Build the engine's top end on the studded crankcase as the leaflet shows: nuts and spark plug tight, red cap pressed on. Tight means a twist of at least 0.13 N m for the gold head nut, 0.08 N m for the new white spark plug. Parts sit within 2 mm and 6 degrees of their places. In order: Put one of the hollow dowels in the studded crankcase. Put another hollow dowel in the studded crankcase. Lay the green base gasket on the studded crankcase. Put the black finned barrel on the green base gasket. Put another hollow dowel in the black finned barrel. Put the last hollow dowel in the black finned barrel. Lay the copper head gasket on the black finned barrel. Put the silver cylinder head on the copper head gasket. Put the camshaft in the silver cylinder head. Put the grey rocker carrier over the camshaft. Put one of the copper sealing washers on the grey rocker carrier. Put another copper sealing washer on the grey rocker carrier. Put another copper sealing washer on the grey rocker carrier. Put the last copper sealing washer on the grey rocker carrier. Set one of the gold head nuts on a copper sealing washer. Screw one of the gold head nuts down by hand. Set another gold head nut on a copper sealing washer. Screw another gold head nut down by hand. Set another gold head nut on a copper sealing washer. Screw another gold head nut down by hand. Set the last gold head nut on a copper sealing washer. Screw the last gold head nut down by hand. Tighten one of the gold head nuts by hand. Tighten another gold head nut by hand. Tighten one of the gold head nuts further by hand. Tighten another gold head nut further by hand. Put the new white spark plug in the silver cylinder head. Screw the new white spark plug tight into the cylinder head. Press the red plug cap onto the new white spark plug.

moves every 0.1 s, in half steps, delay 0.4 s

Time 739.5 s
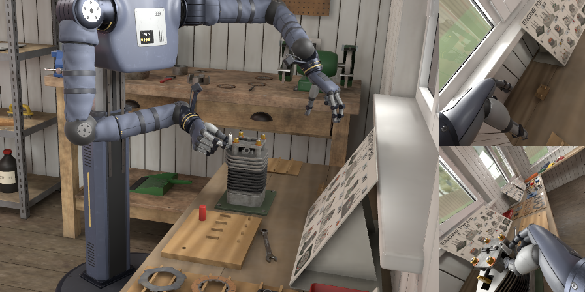C517 R513618623591534475474500403013t515527624i515567625m507544574r490540566l479539559e406611625 L588605671499600500426499568094t515508624i524399625m506399625r490459566l479461560e554531763

R498500493500466500500
R500500492500466500500
R501500493500466500500
R500500494500468500500
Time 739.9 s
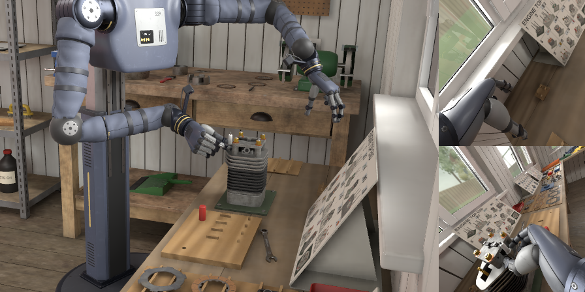C517 R514618623594534498498500400013t515527624i515567625m507544575r490540566l479539559e399607612 L588605671499600500426499568094t515508624i524399625m506399625r490459566l479461560e554531763

R500500494500468500500e473474465
R500500494500468500500e470480476
R500500494500472500500e476482481
R500498494500478500500e484486488
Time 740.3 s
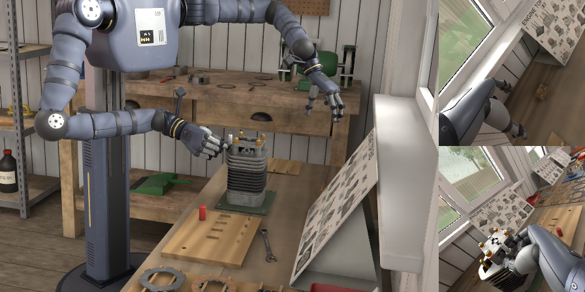C517 R514618622591534522523500403013t515527624i515567625m507544575r490540566l479539559e394600600 L588605671499600500426499568094t515508624i524399625m506399625r490459566l479461560e554531763

R500500497500486500500
R500500500500494500500
R501500499500498500500
hold
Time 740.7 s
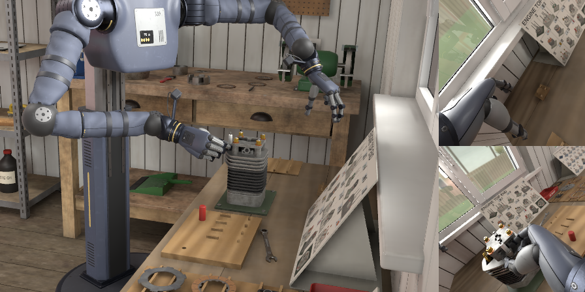C517 R514618622585534541543500410013t515527624i515566625m507544575r490540566l479539559e389596596 L588605671499600500426499568094t515508624i524399625m506399625r490459566l479461560e554531763

hold
R500500500t500503500i500499500
Rt500504500i500497500
Rt500504500
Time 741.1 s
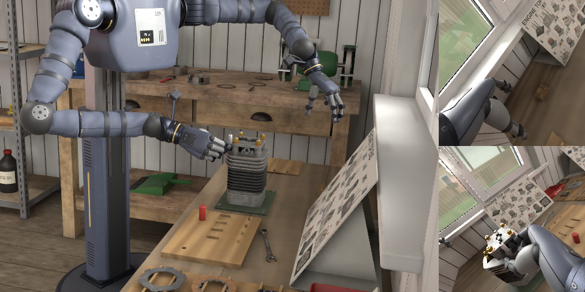C517 R514618622583534543546500411012t515527624i515566625m507544575r490540566l479539559e388595595 L588605671499600500426499568094t515508624i524399625m506399625r490459566l479461560e554531763

Rt500504500i500497500
Rt500503500i500497500
Rt500503500i500497500
Rt500499500i500496500
Rt500503499i500497499m500500499
Rt501511497i502491497m500500497r500500498l500500498
Rt502518494i503484494r500500497
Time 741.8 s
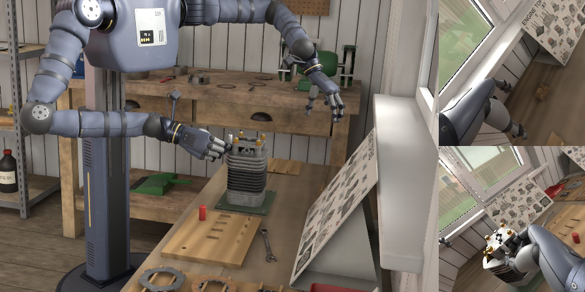C517 R514618622584534543546500411005t515533624i515562625m507544575r490540566l479539559e388595595 L588605671499600500426499568094t515508624i524399625m506399625r490459566l479461560e554531763

Rt502519493i503483493m500500497l501500497
Rt502519493i503482493m500500497r500500497
Rm500500497r500500497l501501498
Rm500500497l500500498
Rm500500497r500500497l500500498
hold
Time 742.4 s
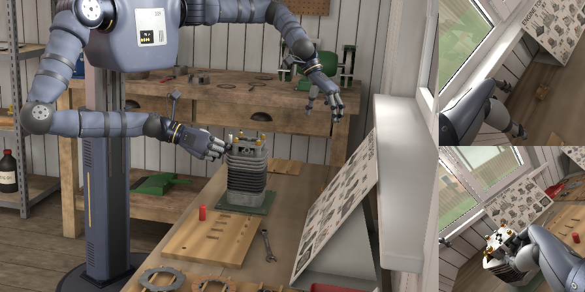C517 R514619622583534543546500411002t516535624i516560625m507544571r491540563l479539557e388595595 L588605671499600500426499568094t515508624i524399625m506399625r490459566l479461560e554531763

Rm500500497r499501497l500501498
hold
R500498500500504500500m500500497l500501498
R499498501500510500500
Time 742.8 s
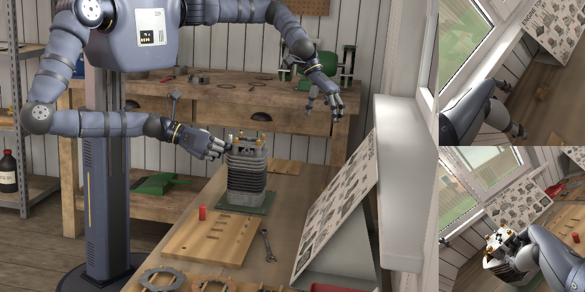C517 R514619622583534543546500411003t516535624i517560625m507544567r491540560l479539554e388595595 L588605671499600500426499568094t515508624i524399625m506399625r490459566l479461560e554531763

R499498501500516500500m500501498r500501499l500501499
R499500504500522500500
R499500504499526499500
R499500504499526499500r500501499
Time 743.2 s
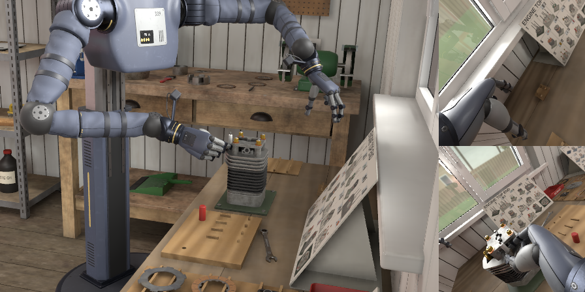C517 R514619622584534541544500410003t516535624i517560625m507544564r490541557l479541552e388596597 L588605671499600500426499568094t515508624i524399625m506399625r490459566l479461560e554531763

R500500503500526500500
R500500503500526500500
R500500503500526500500t504516495r500501500
R500500503500526500500e521520543
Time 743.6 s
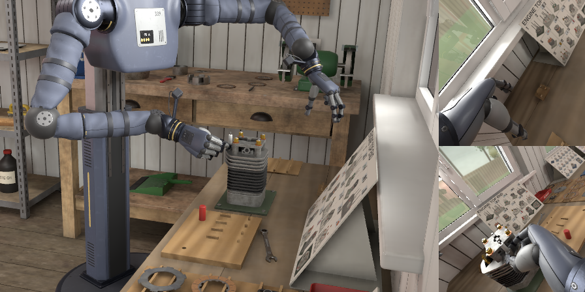C517 R513619622590534526528500404002t515536623i517561625m507545563r490542557l478541551e389603606 L588605671499600500426499568094t515508624i524399625m506399625r490459566l479461560e554531763

R501500501500520500500
R501500499500514500500
R501500499
hold
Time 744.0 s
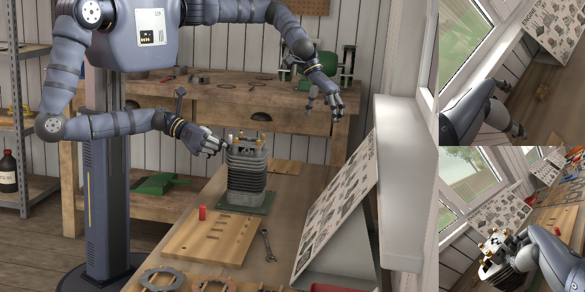C517 R513618623594534509509500400002t514536623i517561625m507545563r490543556l478542551e393608616 L588605671499600500426499568094t515508624i524399625m506399625r490459566l479461560e554531763

hold
R501500499499508499500
R501500499499514499500t506515495
R503500500500518500500
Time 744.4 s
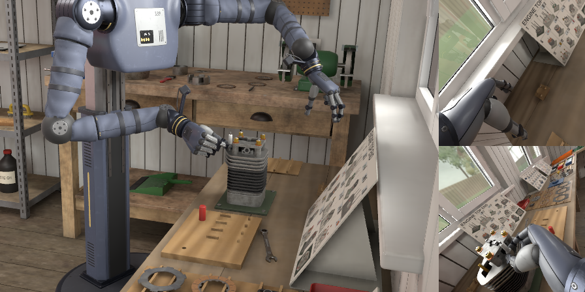C517 R513618623594534501501500400002t514537623i517562626m507545563r490543556l478542551e394609619 L588605671499600500426499568094t515508624i524399625m506399625r490459566l479461560e554531763

R503502500500522500500
R503502500499524499500
R504502498499524499500
R508500500500520500500t506514495i501482493
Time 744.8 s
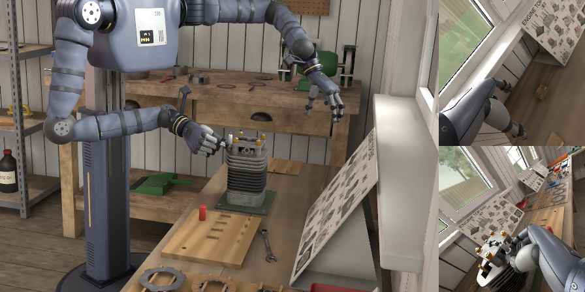C517 R513618623594534496495500400002t514537623i517562626m507545563r490543556l478542551e396610624 L588605671499600500426499568094t515508624i524399625m506399625r490459566l479461560e554531763

R510500498500514500500t505509497i500490496m500500501
R508500497500508500500t504504499i500495498m500499502r500499502l501500501
Ri500496499m500499504r500499503l501499502
R510502495m500499504r500499503l501499503
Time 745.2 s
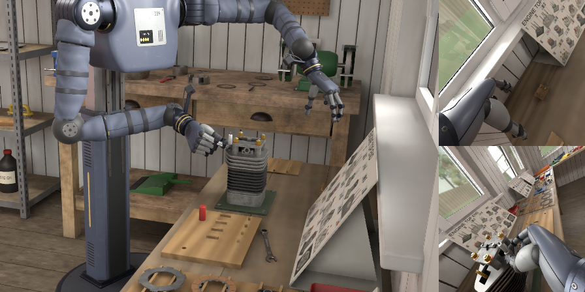C517 R513618623592534480479500402002t515536623i517560625m507545563r490543556l478542551e400612633 L588604671499600500426500568094t515508624i524399625m506399625r490459566l479461560e554531763

Rm500500504r500499503l500499503
R501500499
hold
hold
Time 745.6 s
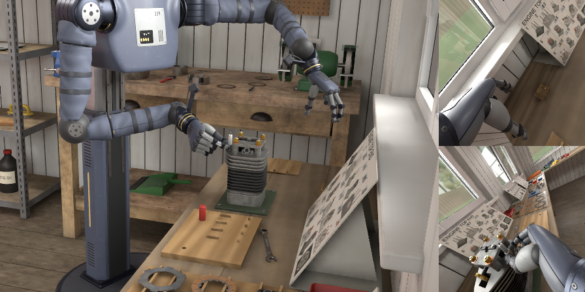C517 R513618623591534475474500403002t514535623i516560625m507544566r490542558l479541553e402613635 L588605671499600500426500568094t515508624i524399625m506399625r490459566l479461560e554531763

hold
hold
R500500500
Rr500500501
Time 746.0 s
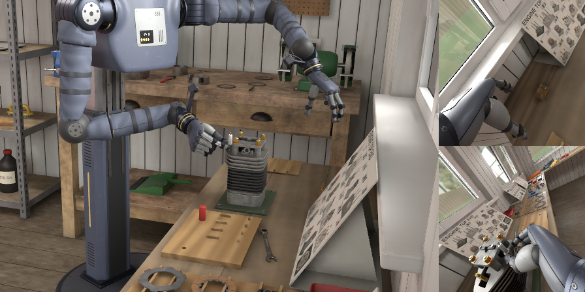C517 R512618623591534475474500404002t515535623i516560625m507544569r490541561l478540555e401613635 L588605671499600500426499568094t515508624i524399625m506399625r490459566l479461560e554531763

hold
hold
R500500500
hold
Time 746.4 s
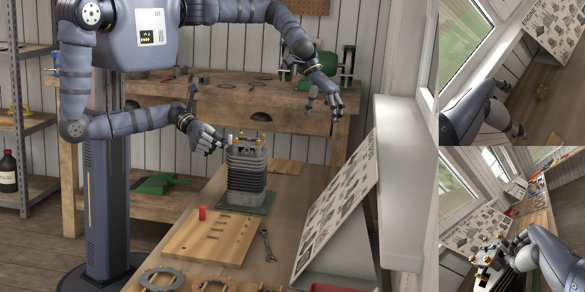C517 R512619623591534475474500404002t516535624i516560625m507544569r490541561l478540555e401613635 L588605671499600500426499568094t515508624i524399625m506399625r490459566l479461560e554531763

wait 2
Rt502504499
Rt501502500i500498500
Rt500499500i500501500
Rt500498500i500502500
Rt501497500i500503500
Rt501496500i500504500
Rt500497500i499502500
Rt499497500i499502500m500500502r500500502l500500501
Rt499497500m500499503l500499502
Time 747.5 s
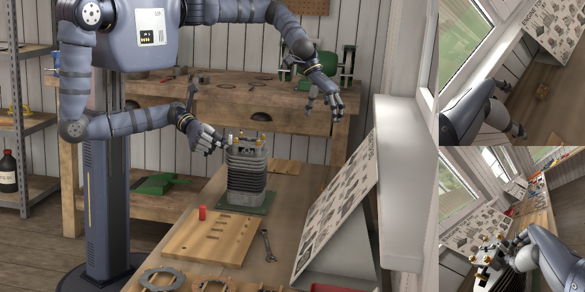C517 R512618623591534475474500403004t515534624i516561625m507544569r490541562l478540555e401613635 L588605671499600500426499568094t515508624i524399625m506399625r490459566l479461560e554531763

Ri500502500m499499504l501499503
Rr500500502
Rm500500502l500500502
hold
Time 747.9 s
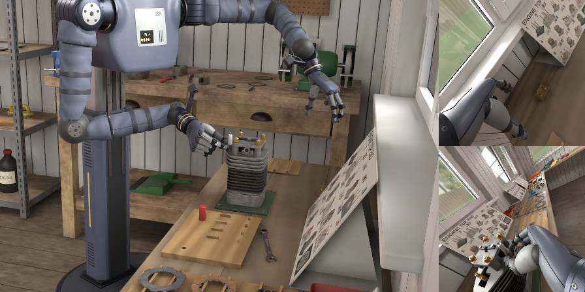C517 R512619623591534475474500403009t516530624i515564625m507544570r490541563l478540556e401613635 L588605671499600500426499568094t515508624i524399625m506399625r490459566l479461560e554531763

Rt500497500i500502500m500500501r500499501l500500501
R497498497500496500500
R494496497500488500500
R484490499500480503500
R475480501499476510500
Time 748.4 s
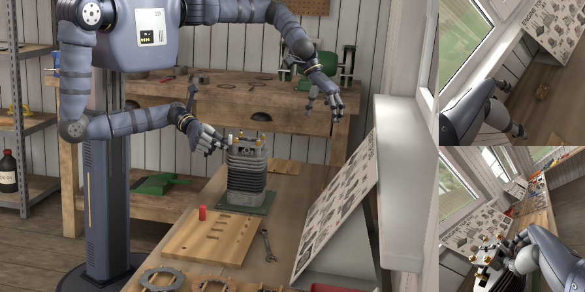C517 R512619623591534475474500403012t515528624i515566625m507543573r490541565l478539559e401613635 L588605671499600500426499568094t515508624i524399625m506399625r490459566l479461560e554531763

R477470501501478520500
R489462501501482528500
R496458499500484533500e521496473
R497458500500484533500e534498471
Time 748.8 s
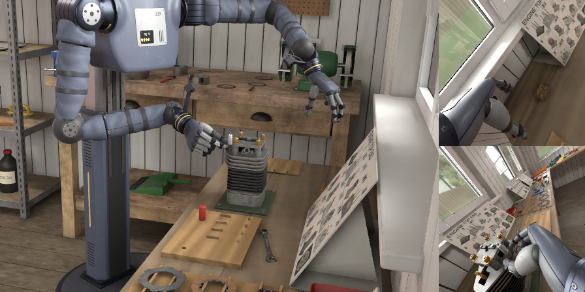C517 R510617623592536485485499401015t515525624i515568625m506543574r490540566l479539559e394611629 L589605671499600500426499568094t515508624i524399625m506399625r490459566l479461560e554531763

R496462499500482533500
R494468495499482531500
R495484485493478526500
R496504475490472520500
